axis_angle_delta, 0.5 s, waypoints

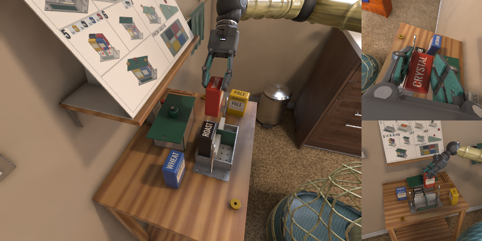R 692 125 269, -12 70 -70, 99 16 0, 46. Camera 541 567 581, 38 -59 -71, -87 -49 -7

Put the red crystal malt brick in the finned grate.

position: 0.3 -0.1 -6.2; rotation: -0.94 -0.34 -0.02 0.5; gripper: 3.8
